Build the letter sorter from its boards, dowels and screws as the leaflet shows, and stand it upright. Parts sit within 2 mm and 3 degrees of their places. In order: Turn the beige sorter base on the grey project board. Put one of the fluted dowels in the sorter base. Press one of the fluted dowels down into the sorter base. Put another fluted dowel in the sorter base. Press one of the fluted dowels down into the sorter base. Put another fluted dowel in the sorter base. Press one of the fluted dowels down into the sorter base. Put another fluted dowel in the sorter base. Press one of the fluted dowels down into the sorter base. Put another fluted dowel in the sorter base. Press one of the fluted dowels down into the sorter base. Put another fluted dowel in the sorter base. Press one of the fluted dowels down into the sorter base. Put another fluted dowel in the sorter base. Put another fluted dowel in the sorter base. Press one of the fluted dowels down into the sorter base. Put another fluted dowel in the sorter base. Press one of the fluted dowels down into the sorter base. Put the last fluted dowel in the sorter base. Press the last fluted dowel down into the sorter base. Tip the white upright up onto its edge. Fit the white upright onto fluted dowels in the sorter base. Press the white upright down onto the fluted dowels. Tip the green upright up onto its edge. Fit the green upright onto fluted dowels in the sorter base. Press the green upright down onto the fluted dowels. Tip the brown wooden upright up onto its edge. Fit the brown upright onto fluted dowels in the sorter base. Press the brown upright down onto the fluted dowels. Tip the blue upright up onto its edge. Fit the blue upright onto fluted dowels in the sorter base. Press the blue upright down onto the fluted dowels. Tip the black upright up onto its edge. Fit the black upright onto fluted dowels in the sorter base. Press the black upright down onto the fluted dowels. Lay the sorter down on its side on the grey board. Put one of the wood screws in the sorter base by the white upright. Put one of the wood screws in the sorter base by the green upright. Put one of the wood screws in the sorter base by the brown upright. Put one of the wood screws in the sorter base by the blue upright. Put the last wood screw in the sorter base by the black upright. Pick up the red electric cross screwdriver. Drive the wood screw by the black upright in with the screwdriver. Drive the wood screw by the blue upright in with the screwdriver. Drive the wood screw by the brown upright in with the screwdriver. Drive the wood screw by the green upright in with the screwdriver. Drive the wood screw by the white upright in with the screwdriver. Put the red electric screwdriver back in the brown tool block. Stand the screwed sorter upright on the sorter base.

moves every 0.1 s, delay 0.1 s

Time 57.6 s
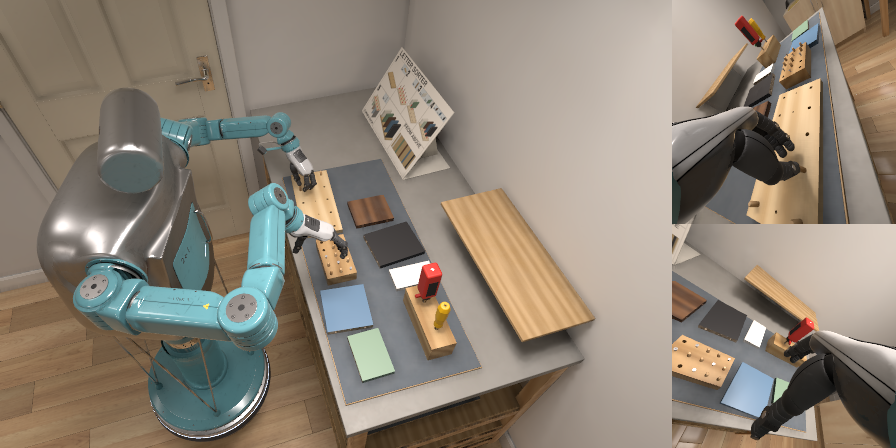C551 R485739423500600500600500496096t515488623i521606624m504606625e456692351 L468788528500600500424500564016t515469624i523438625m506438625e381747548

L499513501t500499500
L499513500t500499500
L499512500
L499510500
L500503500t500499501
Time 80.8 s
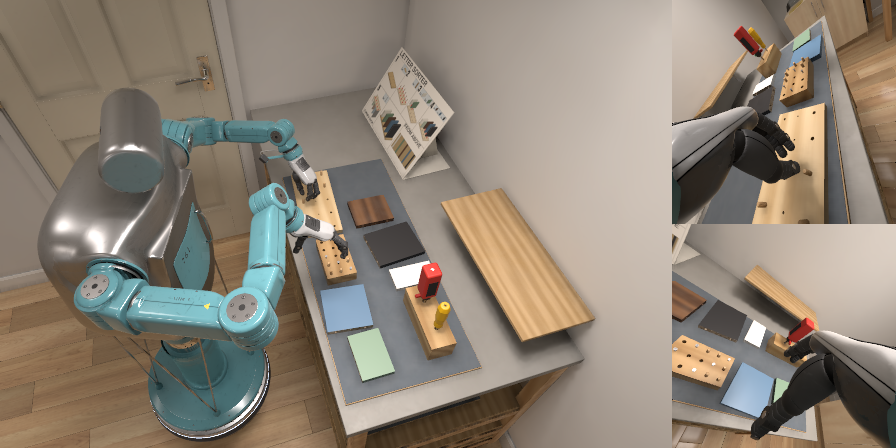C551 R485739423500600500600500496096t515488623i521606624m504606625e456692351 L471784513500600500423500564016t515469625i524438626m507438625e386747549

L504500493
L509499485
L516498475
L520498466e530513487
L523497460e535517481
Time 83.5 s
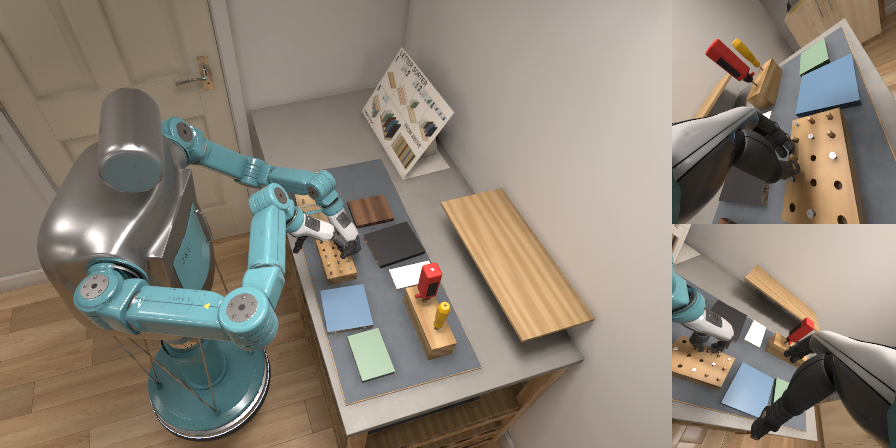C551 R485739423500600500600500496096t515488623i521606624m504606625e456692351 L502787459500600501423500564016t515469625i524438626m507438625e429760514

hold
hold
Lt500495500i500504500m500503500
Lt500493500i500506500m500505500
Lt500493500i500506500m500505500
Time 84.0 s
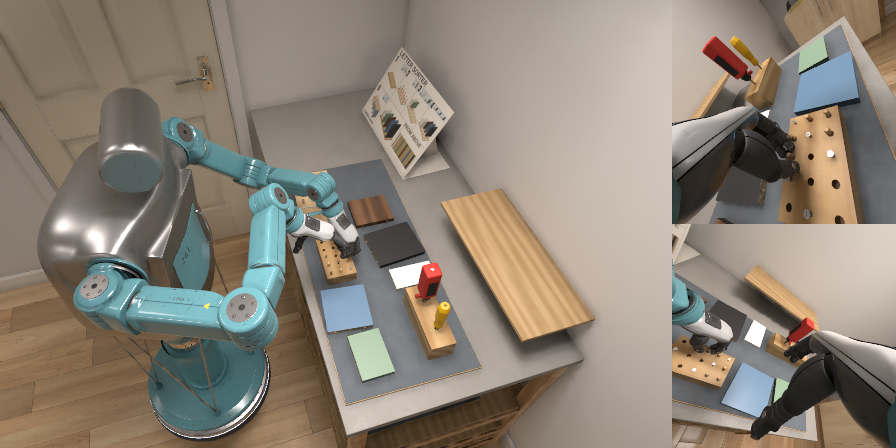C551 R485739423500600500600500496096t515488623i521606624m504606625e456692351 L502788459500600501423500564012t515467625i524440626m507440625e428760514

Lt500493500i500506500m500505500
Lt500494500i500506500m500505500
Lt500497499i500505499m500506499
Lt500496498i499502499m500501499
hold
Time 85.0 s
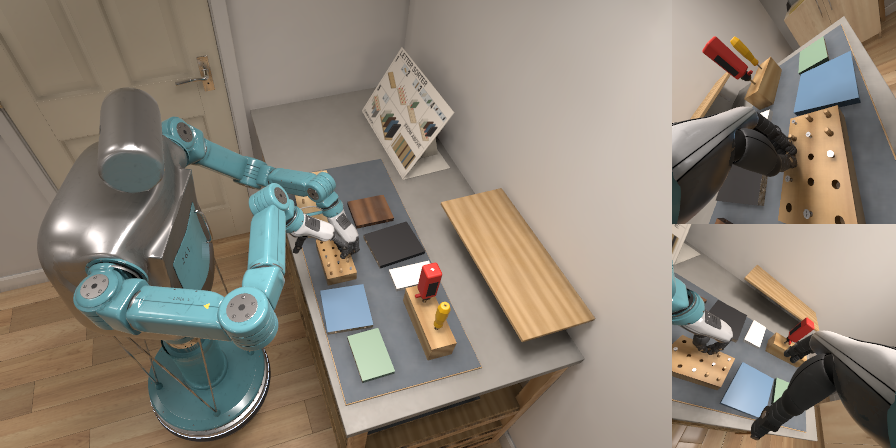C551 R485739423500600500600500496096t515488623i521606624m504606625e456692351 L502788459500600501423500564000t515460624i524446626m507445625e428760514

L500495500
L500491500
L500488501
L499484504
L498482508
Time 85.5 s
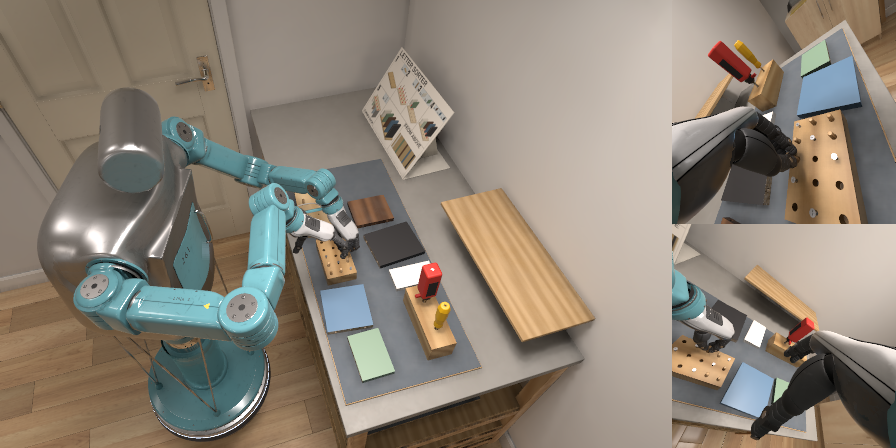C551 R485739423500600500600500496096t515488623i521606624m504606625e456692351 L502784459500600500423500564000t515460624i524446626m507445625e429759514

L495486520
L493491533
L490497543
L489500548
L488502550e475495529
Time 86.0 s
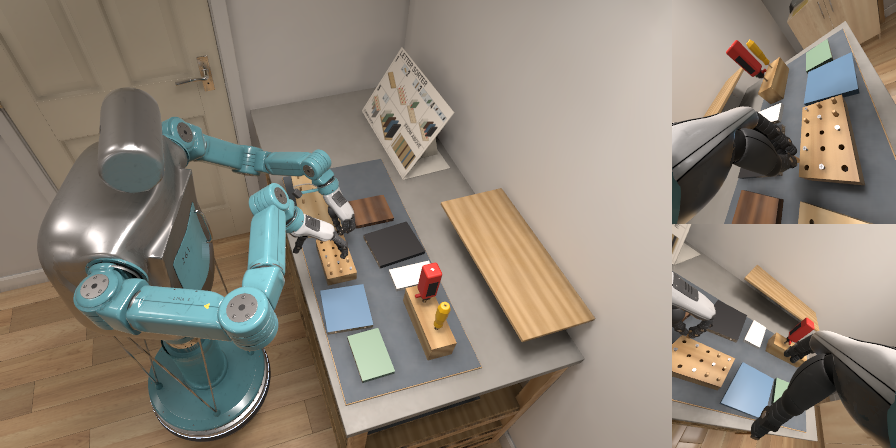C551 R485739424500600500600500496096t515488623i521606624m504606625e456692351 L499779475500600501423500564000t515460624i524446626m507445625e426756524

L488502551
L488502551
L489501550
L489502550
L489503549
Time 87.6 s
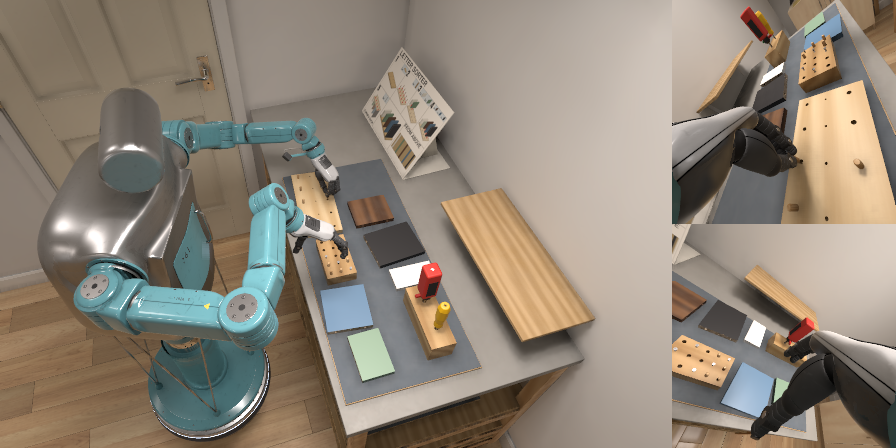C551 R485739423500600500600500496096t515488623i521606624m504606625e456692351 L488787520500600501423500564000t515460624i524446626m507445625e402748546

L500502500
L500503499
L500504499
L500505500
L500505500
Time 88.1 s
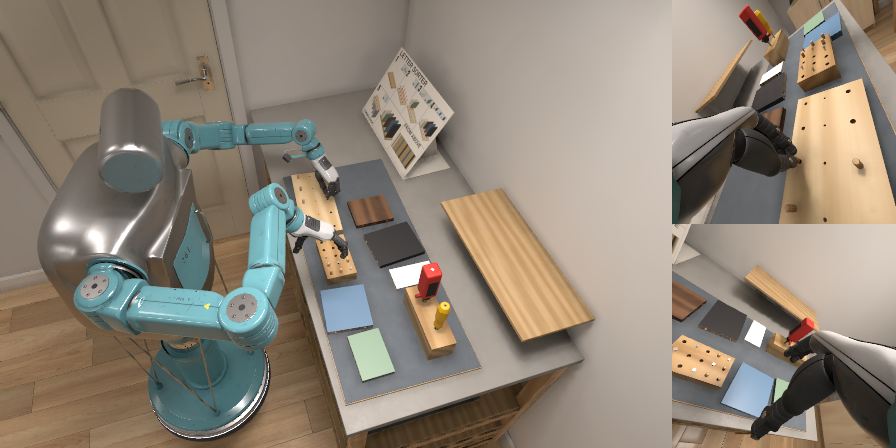C551 R485739423500600500600500496096t515488623i521606624m504606625e456692351 L488789520500600501423500564000t515460624i524446626m507445625e402749545

L500504500
hold
L500501500
Lt500497499
Lt500499500i500501500
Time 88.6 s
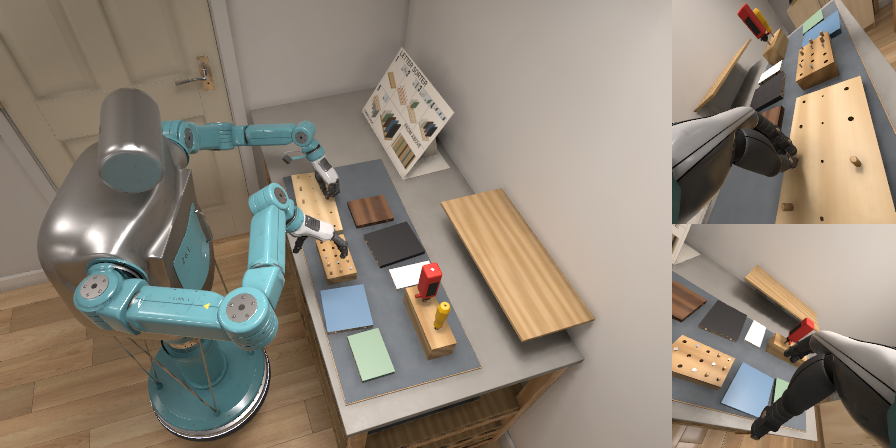C551 R485739423500600500600500496096t515488623i521606624m504606625e456692351 L488790520500600501423500564000t515460625i523446626m507445625e401749545

Lt500501500i500499500m500499500
Lt500501500i500498500m500498500
Lt500502500i500497500m500497500
Lt500502500i500497500m500497500
Lt500506500i500494500m500494500
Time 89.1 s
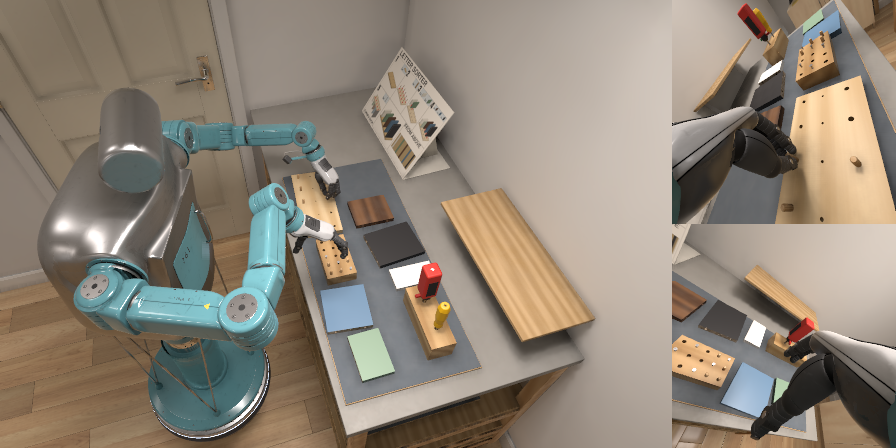C551 R485739423500600500600500496096t515488623i521606624m504606625e456692351 L488790520500600501423500564004t515462625i524444626m507443625e402749545

Li500494500
Lm500497500
hold
L500499500i500500499
L500492500
L500485499e503498501
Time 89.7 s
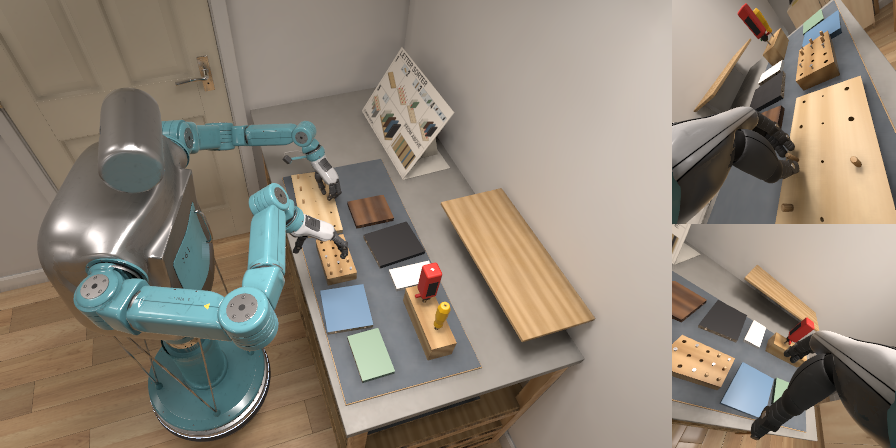C551 R485739423500600500600500496096t515488623i521606624m504606625e456692351 L488790520500600501423500564015t515468625i524438626m507438625e402749545

L503488498
L505495496
L507502494
L507505494
L504508496
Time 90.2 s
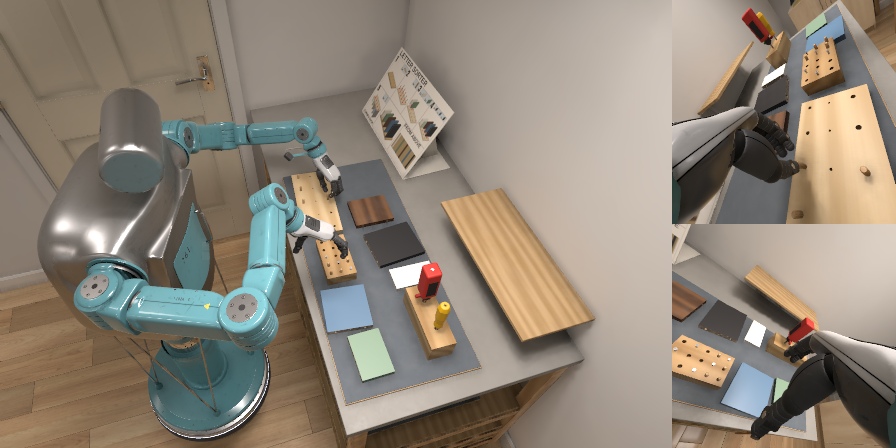C551 R485739423500600500600500496096t515488623i521606624m504606625e456692351 L490786518500600501423500564015t515468625i523438625m507438625e404749544

L501510499
L500512500
L499514501t501500499
L499514501
L499513500
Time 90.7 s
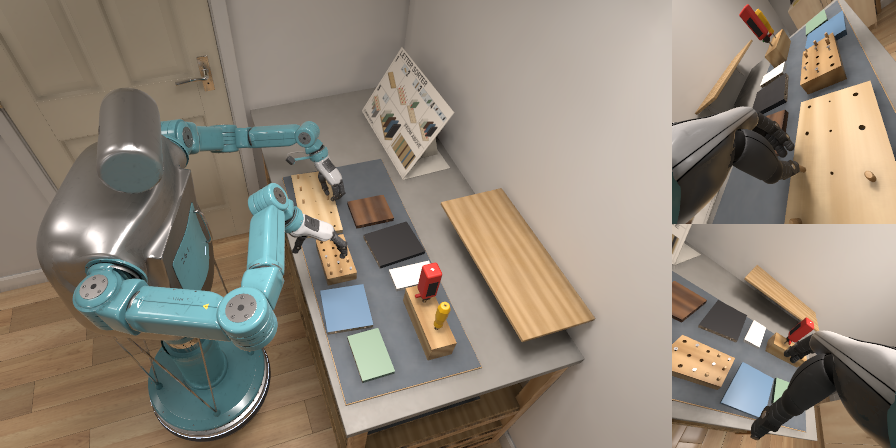C551 R485739423500600500600500496096t515488623i521606624m504606625e456692351 L491789517501600501423500564015t515468624i523438625m507438625e405750543

L499512500
L499510500t500501501
L499502499
L500494499t500502502
L501486499
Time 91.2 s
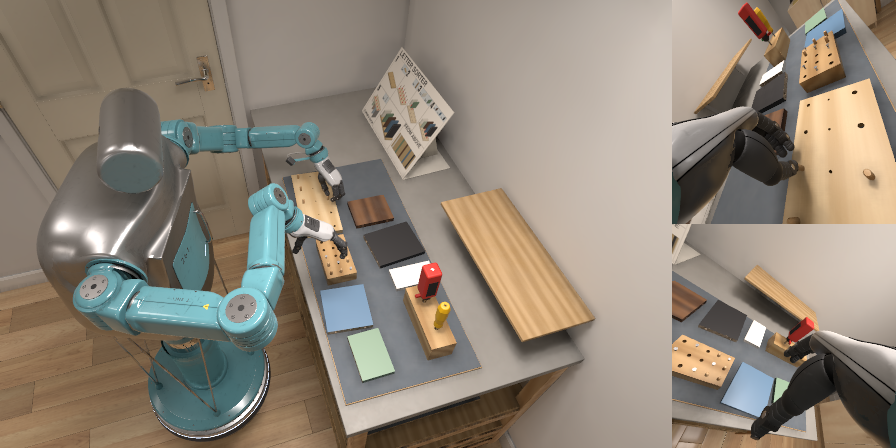C551 R485739423500600500600500496096t515488623i521606624m504606625e456692351 L491789517500600501423500564014t514467623i523438625m507438625e405750543

L501480499
L500487500
hold
hold
L500499500
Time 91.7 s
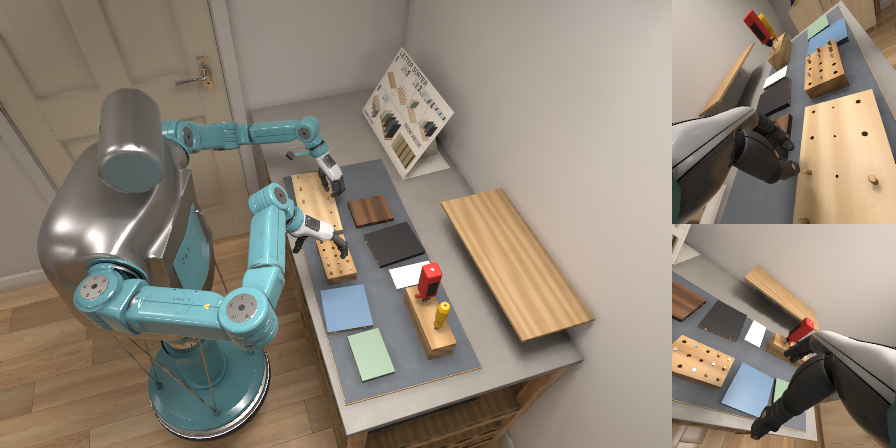C551 R485739423500600500600500496096t515488623i521606624m504606625e456692351 L491784517500600501423500564016t515469625i523438625m507438625e406749544

hold
L500500495
L500500487
L500499474
L499498460
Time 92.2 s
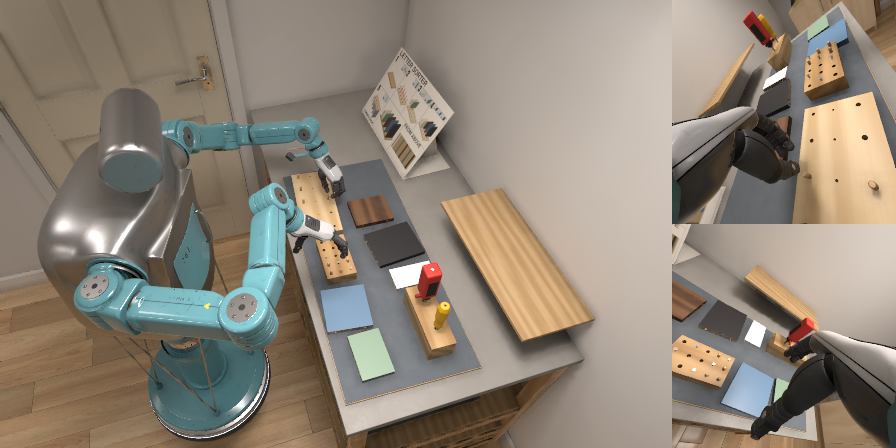C551 R485739424500600500600500496096t515488623i521606624m504606625e456692351 L491783515500600501423500564016t515469625i523438625m507438625e406749544

L498498451
L498497447
L499497446
L499497446
L499497446499500500500
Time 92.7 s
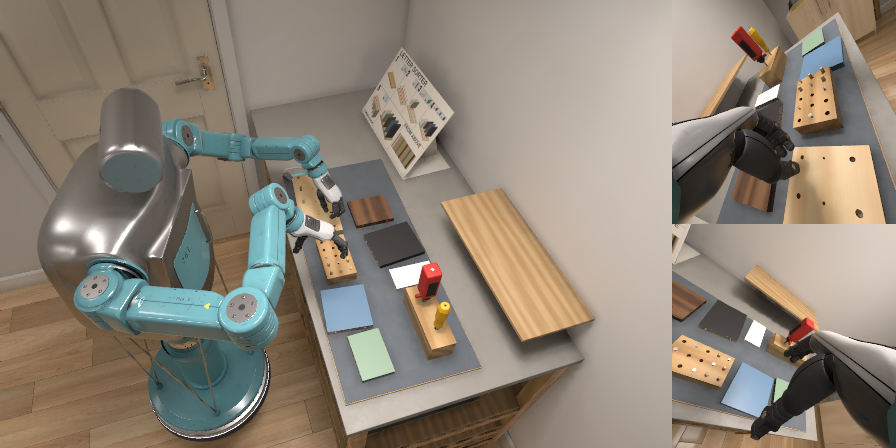C551 R485739423500600500600500496096t515488623i521606624m504606625e456692351 L491782490500600501423499564016t515469625i523438625m507438625e412755536

L499497446e519514468
L499497447e519513465
L499497447
L499498450
L499501457
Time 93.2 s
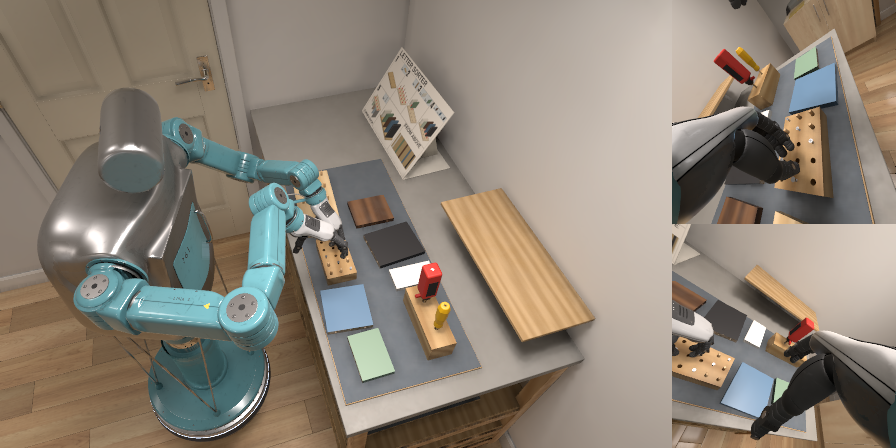C551 R485739423500600500600500496096t515488623i521606624m504606625e456692351 L490781461500600500423500564016t515469625i523438625m507438625e422761519

L499503470
L499504484
L500503494
hold
hold
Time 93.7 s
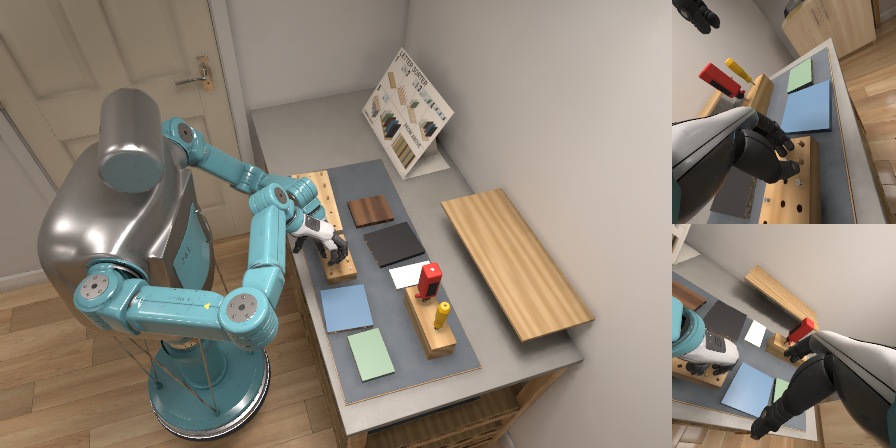C551 R485739424500600500600500496096t515488623i521606624m504606625e456692351 L490782448500600500423500564016t515469625i523438625m507438625e426763510

hold
L499504501
L499509501
L500512501
L500513500
L500511500
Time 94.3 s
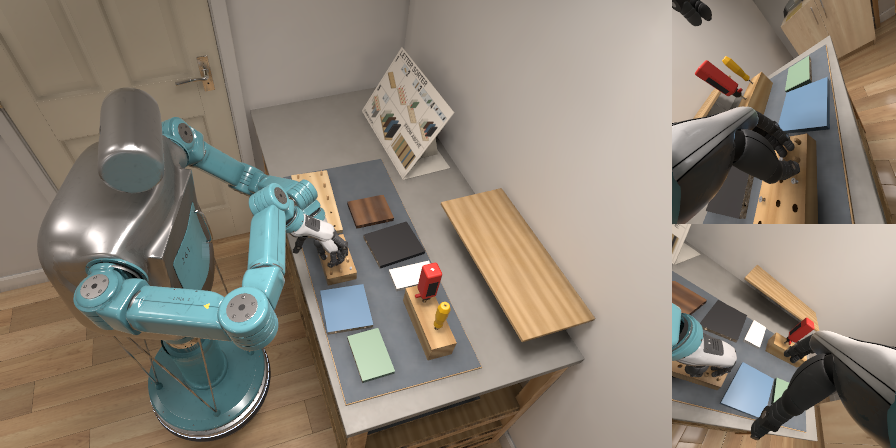C551 R485739423500600500600500496096t515488623i521606624m504606625e456692351 L490785448500600500423500564016t515469625i523438625m507438625e425764510

L500507500
hold
L500501500
Lt500495499i500501500m500503500
Lt500493499i500503500m500505500
Lm500505500
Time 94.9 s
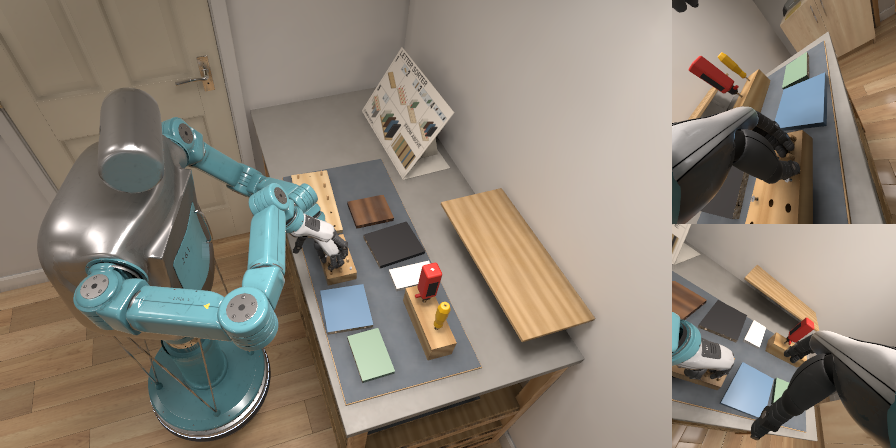C551 R485739423500600500600500496096t515488623i521606624m504606625e456692351 L490788448500600500423500564015t515468625i524438625m507438625e423765510

Lt500496500i500504500m500505500
Lt500497500i500504500m500505500
Lt500497500i500504500m500505500
Lt500496500i500504500m500505500
Lt500499500i500499500m500501500
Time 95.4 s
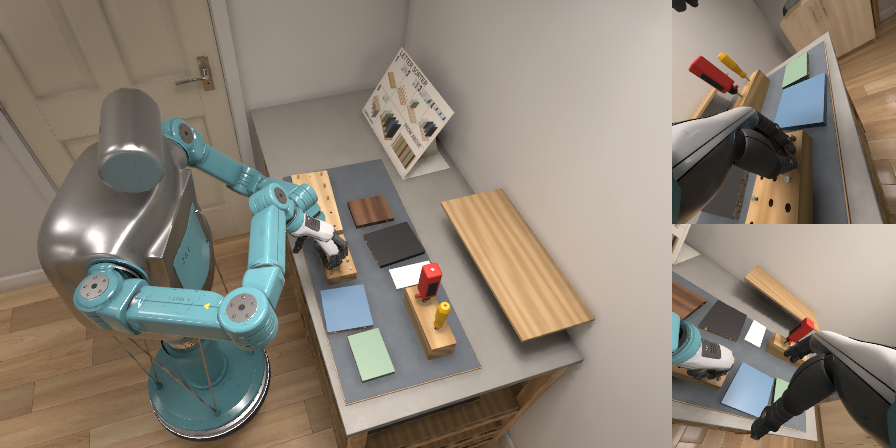C551 R485739423500600500600500496096t515488623i521606624m504606625e456692351 L490788448500600500423500564001t515461624i524444625m507446625e423765510

Lt500498499i500500499
hold
Lt500497499i500503499m500502499
Li499503500
hold
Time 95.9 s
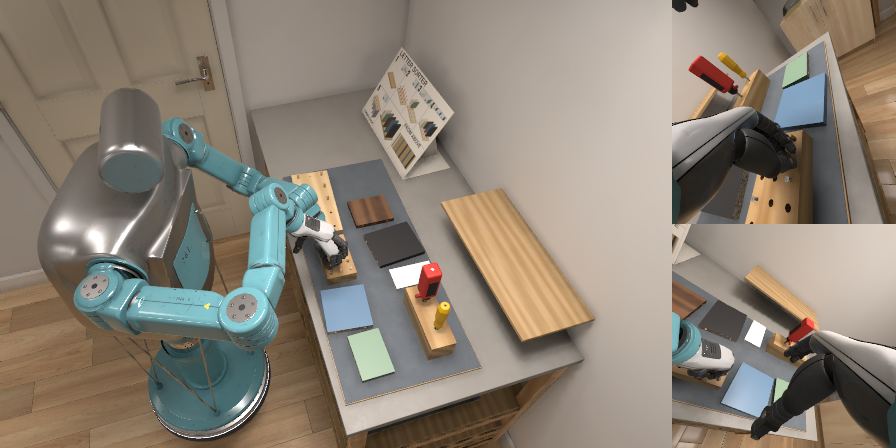C551 R485739423500600500600500496096t515488623i521606624m504606625e456692351 L490788448500600500423500564000t515460624i524444625m507448625e423765510

hold
hold
L500498500
L500495500
L500490500
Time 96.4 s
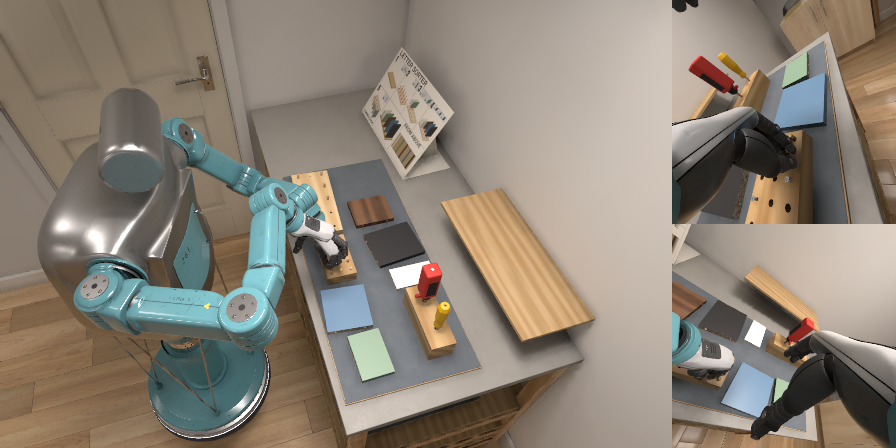C551 R485739423500600500600500496096t515488623i521606624m504606625e456692351 L490788448500600500423500564000t515460624i524444626m507448625e423765510

L500487501
L499483505
L496482511
L491486524
L487493537
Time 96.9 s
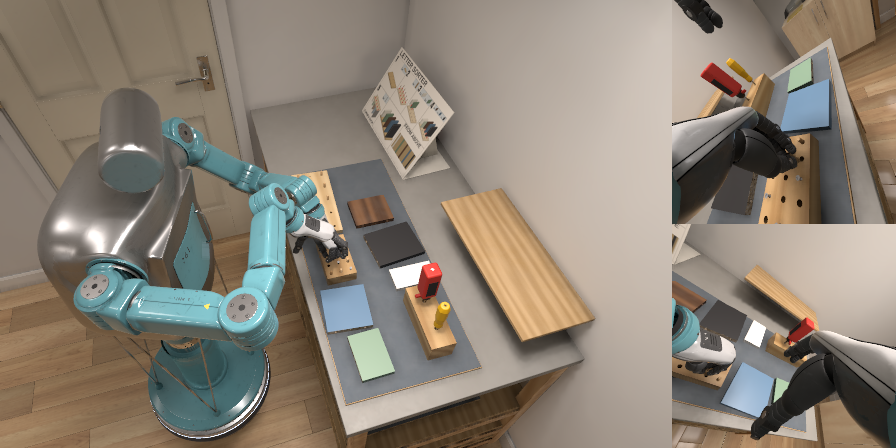C551 R485739423500600500600500496096t515488623i521606624m504606625e456692351 L489781450500600500423500564000t515461624i524444626m507449625e425763512

L483498546500500501500
L482501550
L482502551
L482502551e463487536
L482502551
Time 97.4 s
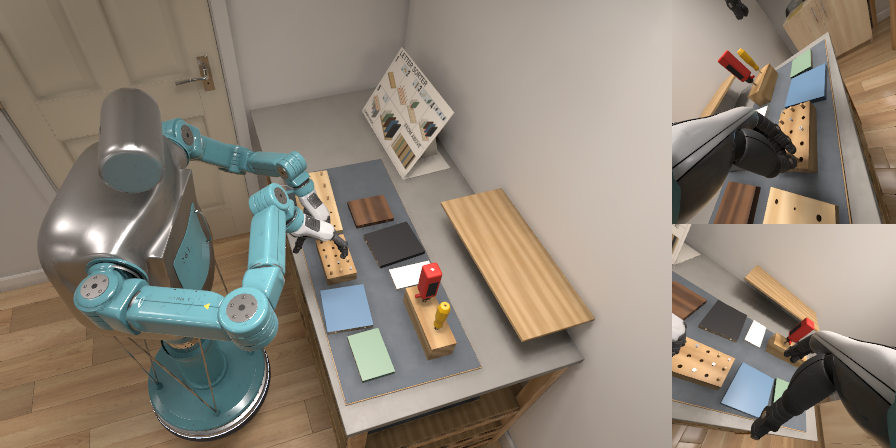C551 R485739423500600500600500496096t515488623i521606624m504606625e456692351 L481779473500600500423500564000t515461624i524444626m507449625e412759531

L482503550
L484506545
L487510537
L491515524
L496518512
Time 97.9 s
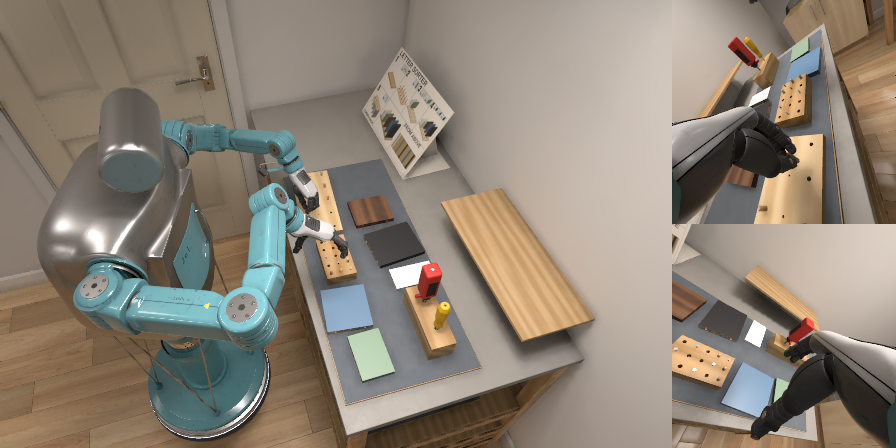C551 R485739424500600500600500496096t515488623i521606624m504606625e456692351 L472782498500600500423500564000t515461624i524444626m507449625e393750546

L499514505500500500500
L500509501
hold
L500501500
hold
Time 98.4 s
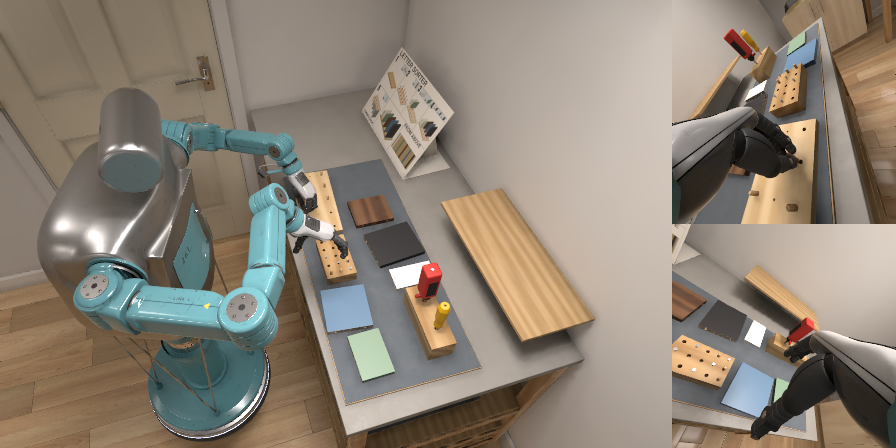C551 R485739423500600500600500496096t515488623i521606624m504606625e456692351 L471788501500600500423500564000t515461624i524444626m507449625e389750546

hold
L500501500
L500502500
L499503500
L499504500
L500505500
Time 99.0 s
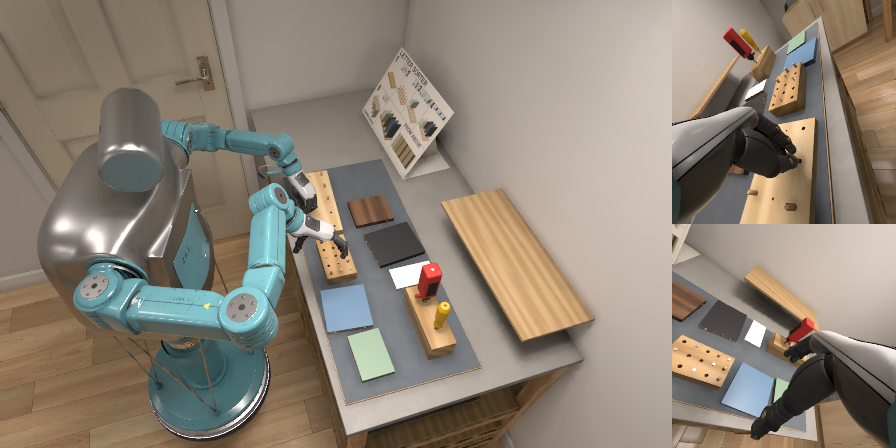C551 R485739423500600500600500496096t515488623i521606624m504606625e456692351 L471788501500600500423500564000t515461624i524444626m507449625e389750546

L500505500e498505496
L500504500
L500503500
hold
L500501500t501498500m500500501
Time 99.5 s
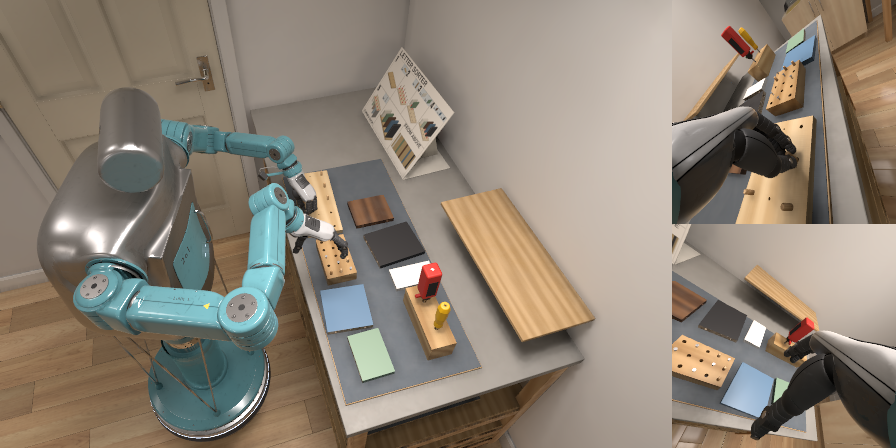C551 R485739423500600500600500496096t515488623i521606624m504606625e456692351 L471790501500600500423500564000t515460624i524444626m507449625e388752544

Lt500499500i500501500m500499500
Lt500501500i500499500
Lt500502500i500499500m500498500
Lt500502500i500498500m500497500
Lt500503500i500497500m500497500
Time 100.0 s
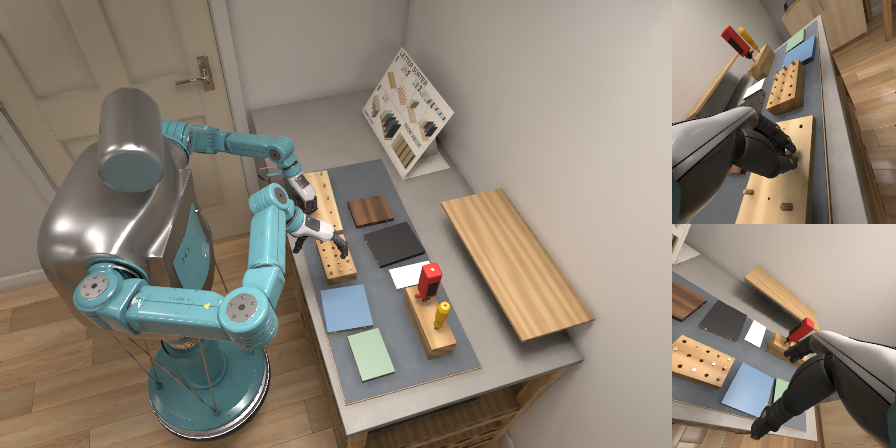C551 R485739423500600500600500496096t515488623i521606624m504606625e456692351 L471790501500600500423500564002t515462624i524443626m507448625e388752544

Lt500506500i500495500m500493500
Lm500492501
Li500498500
hold
L500499500
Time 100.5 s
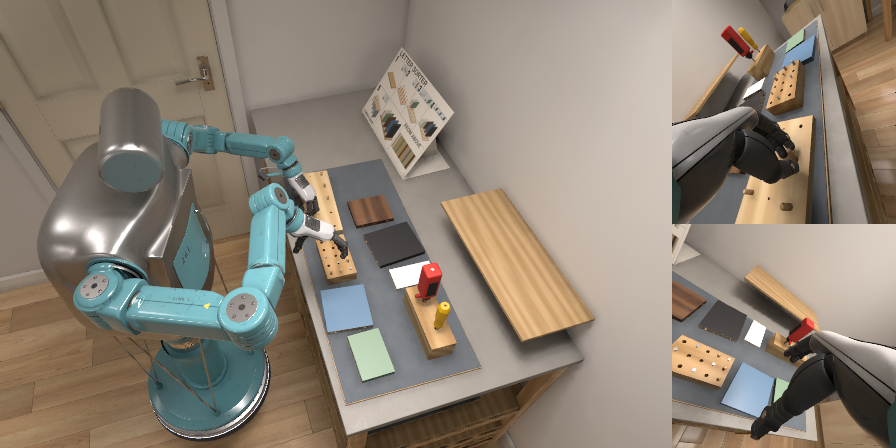C551 R485739423500600500600500496096t515488623i521606624m504606625e456692351 L471791501500600500423500564014t515468624i524438626m507439625e388752544

L500492500
L501485500
L503488498
L505495495
L507501493
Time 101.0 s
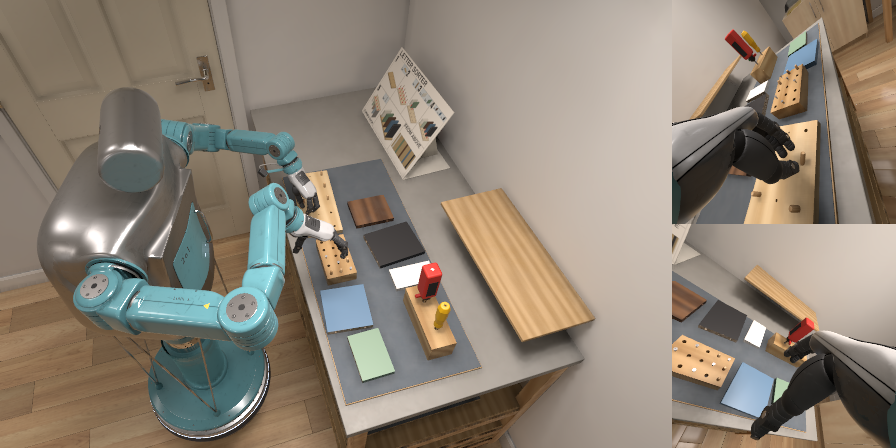C551 R485739423500600500600500496096t515488623i521606624m504606625e456692351 L471786500500600500423500564015t515468624i524438626m507439626e390751545

L507504493
L505507496
L502510499
L500511500
L499510501
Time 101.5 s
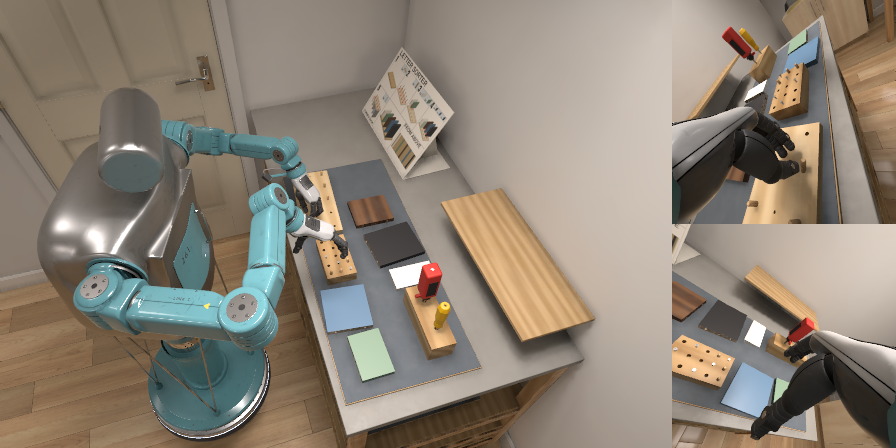C551 R485739423500600500600500496096t515488623i521606624m504606625e456692351 L474789498500600500423500564015t515468624i524438626m507439626e393753543

L499507501
L499505500
hold
L500500500t501500500
L500493500
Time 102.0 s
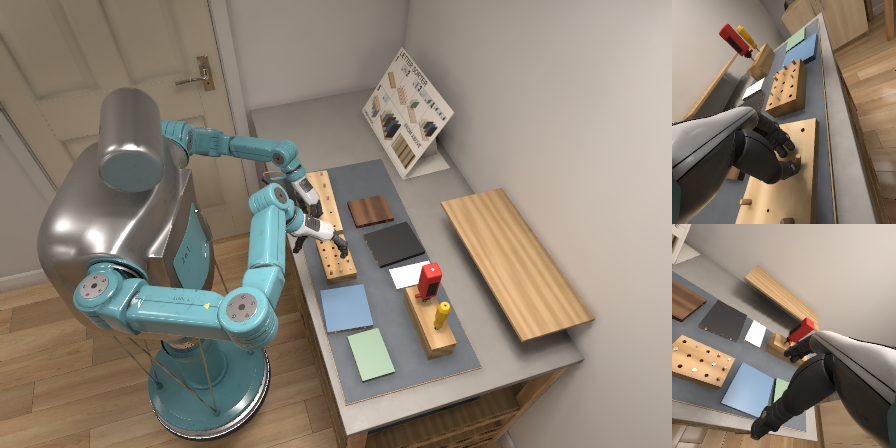C551 R485739424500600500600500496096t515488623i521606624m504606625e456692351 L473792498500600500423500564015t514468624i524438626m507439626e391754543

L501484499t502500500
L501479499
L501480499
L501488500
hold
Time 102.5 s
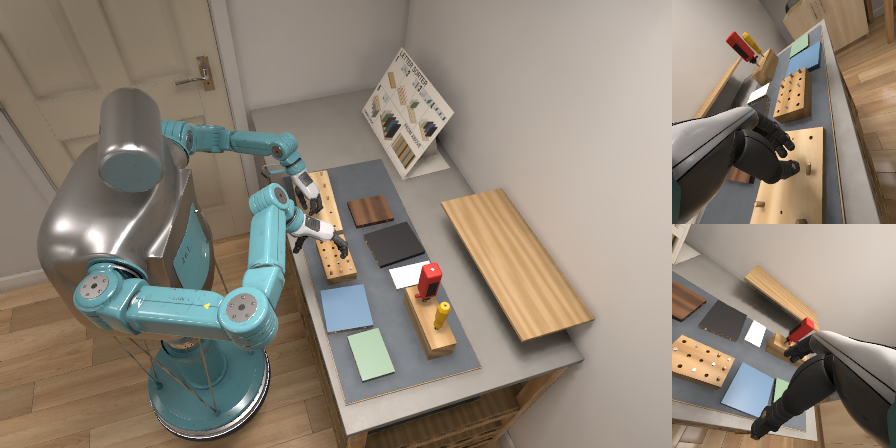C551 R485739423500600500600500496096t515488623i521606624m504606625e456692351 L474784498500600500423500564015t516468624i524438626m507439626e394751545

Lt499500500
L500500500
hold
hold
L505499493
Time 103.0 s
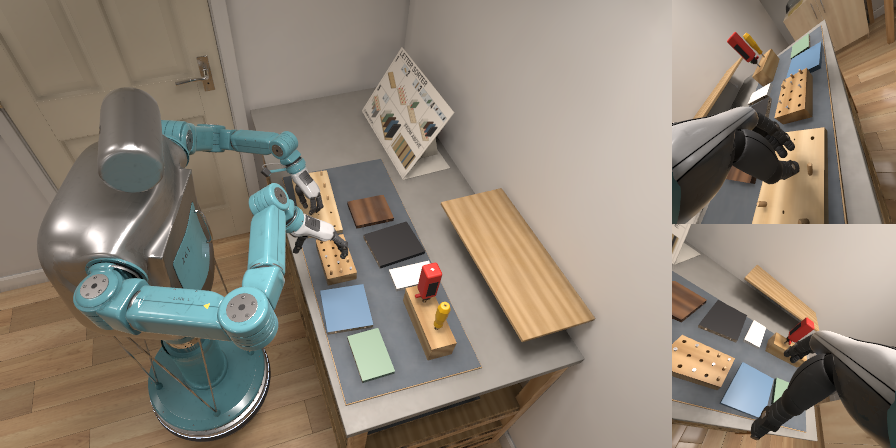C551 R485739423500600500600500496096t515488623i521606624m504606625e456692351 L474784498500600500423500564015t515468624i524438626m507439626e394751545

L510499484
L518498473
L523497464
L527496459501500499500
L528497457
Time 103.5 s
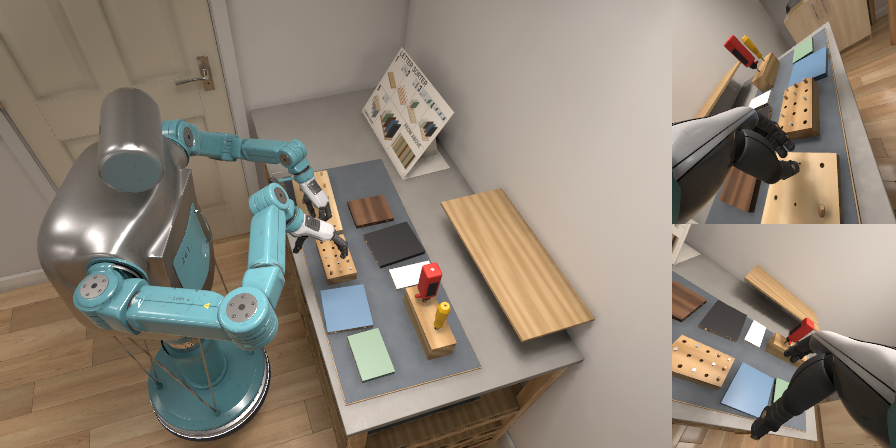C551 R485739423500600500600500496096t515488623i521606624m504606625e456692351 L482783486499600500423500564015t515468624i524438626m507439626e405755539

L529496456
L529496456
L528496456
L527497457
L524499463
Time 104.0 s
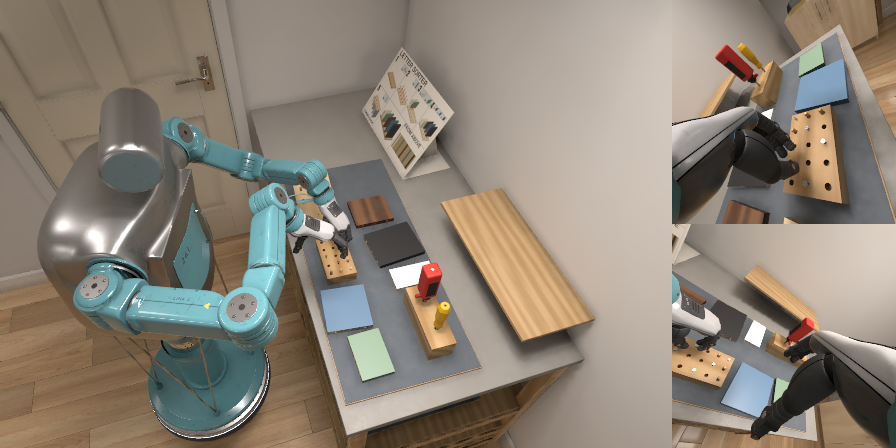C551 R485739423500600500600500496096t515488623i521606624m504606625e456692351 L497781462500600501423499564015t515468624i524438626m507439626e425759520

L519501471
L511503483
L505504492
hold
hold
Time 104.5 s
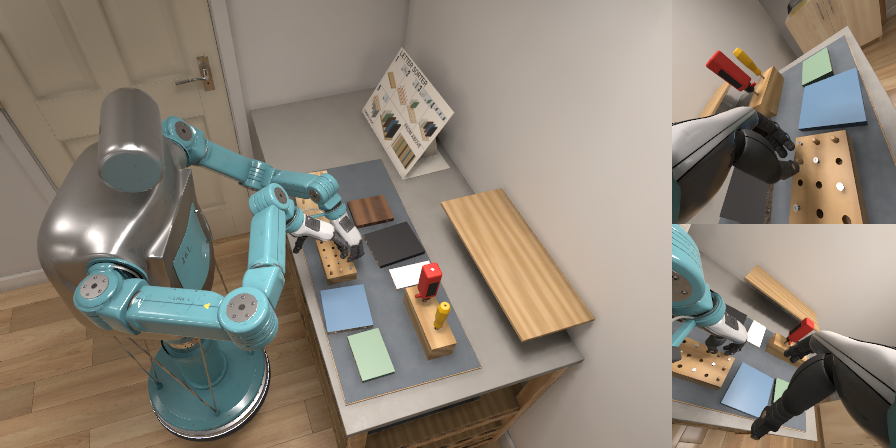C551 R485739424500600500600500496096t515488623i521606624m504606625e456692351 L504782451500600501423500564015t515468624i524438626m507439626e434758509

hold
L500504501
L500508501
L500512501
L500513500500499500500
L500511500
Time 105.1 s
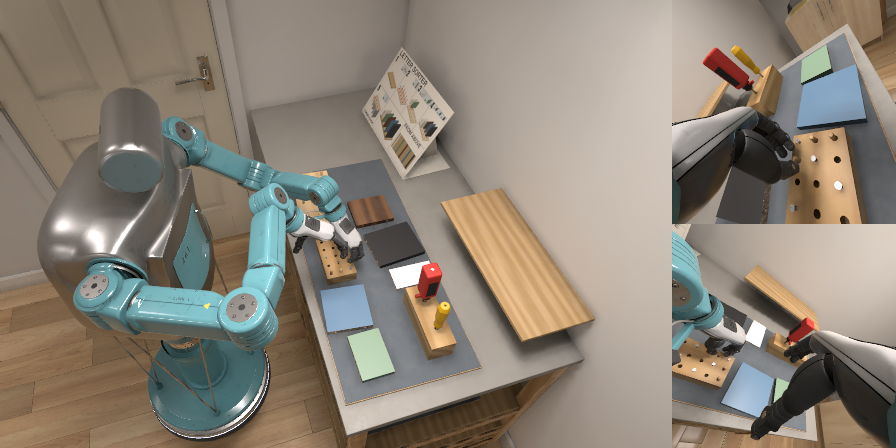C551 R485739423500600500600500496096t515488623i521606624m504606625e456692351 L504785452500600500423500564015t515468624i524438626m507439626e432759509

L500507500
hold
hold
Lt500497500i500504500m500503500
Lt500495500i500506500m500506500
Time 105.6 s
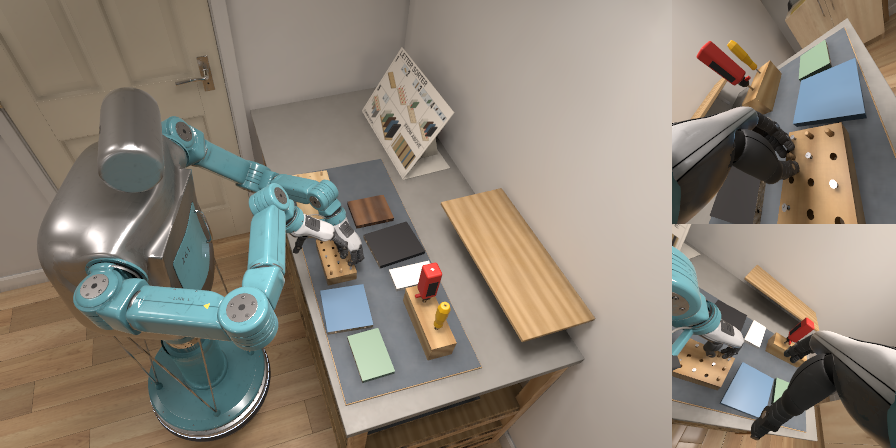C551 R485739423500600500600500496096t515488623i521606624m504606625e456692351 L504788452500600500423500564015t515468624i524438626m507439626e431760509

Lt500495500i500507500
Lt500495500i500507500m500506500
Lt500495500i500507500m500506500
Lt500495500
Lt500498499m500501499
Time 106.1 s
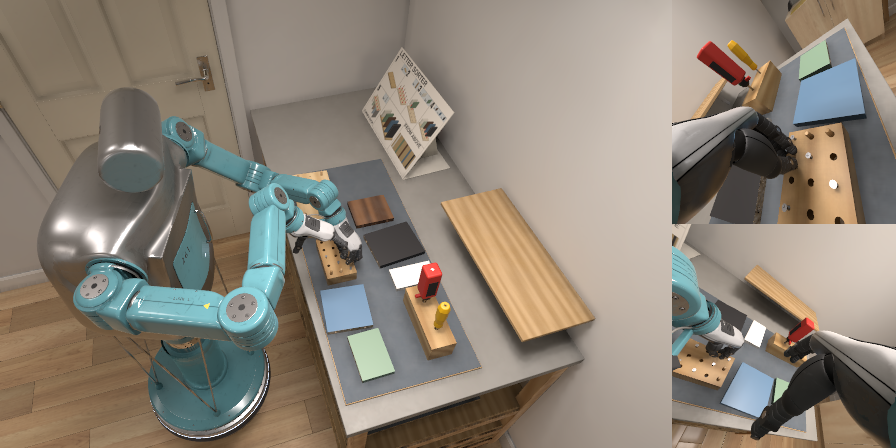C551 R485739423500600500600500496096t515488623i521606624m504606625e456692351 L504788452500600500423500564000t515462625i524446626m507447626e431760509

Li499502499
hold
hold
hold
hold
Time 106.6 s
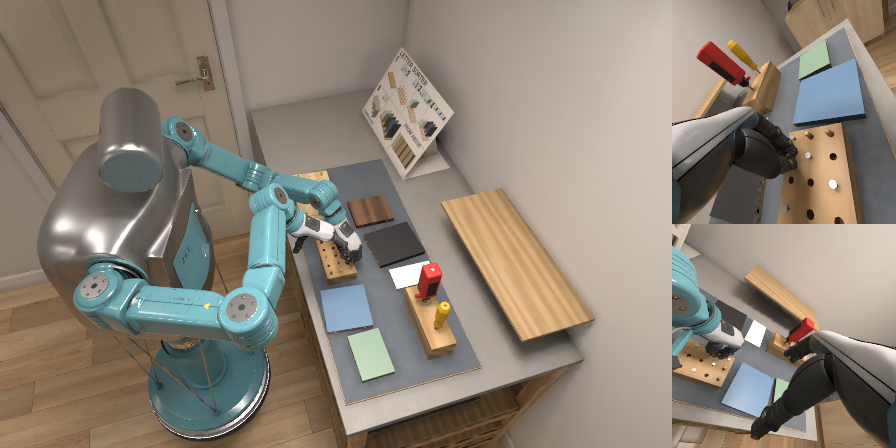C551 R485739423500600500600500496096t515488623i521606624m504606625e456692351 L504788452500600500423500564000t515462624i524447626m507447625e431760509

hold
L500498500
L500495500
L500491500
L500487501
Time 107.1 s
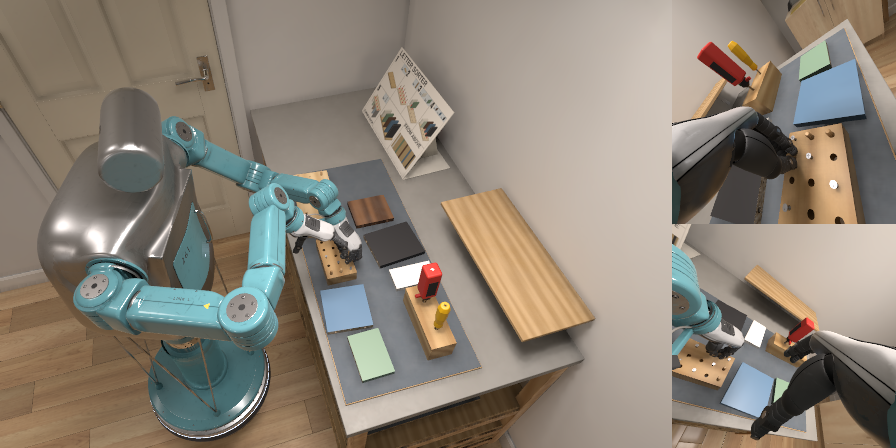C551 R485739423500600500600500496096t515488623i521606624m504606625e456692351 L504787452500600500423500564000t515462624i524447626m507447625e432760509

L499483504
L497481510
L494486524e495499515
L491492536
L489498546
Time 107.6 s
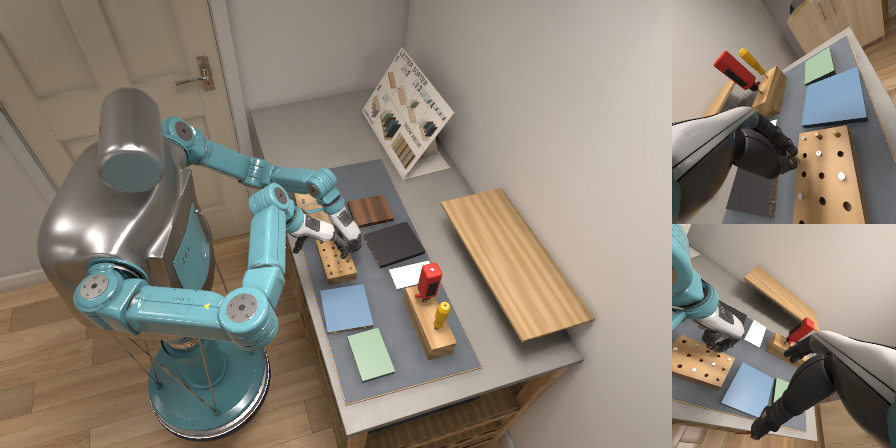C551 R485739423500600500600500496096t515488623i521606624m504606625e456692351 L503779457501600500423500563000t515462624i524447626m507447625e432758512

L488501550
L487502552
L487502552
L488502552
L488503550
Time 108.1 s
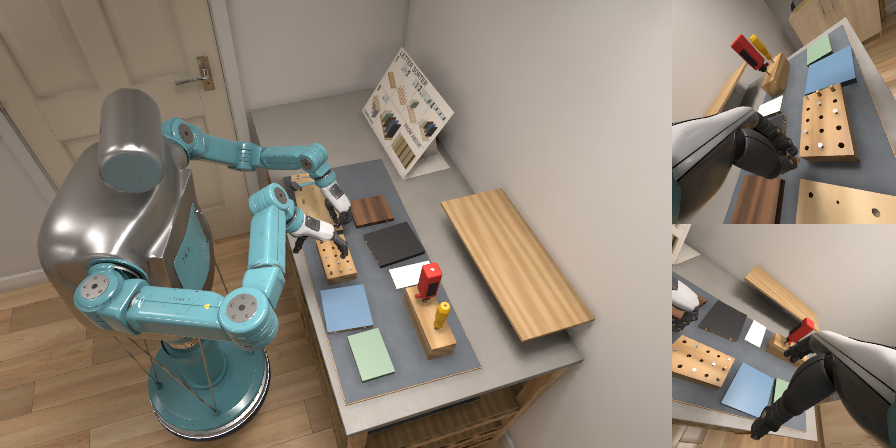C551 R485739423500600500600500496096t515488623i521606624m504606625e456692351 L497779483501600500423500564000t515462624i524447626m507447625e420756530

L489506545
L491510538
L494515524e486500506
L497517512
L499514504
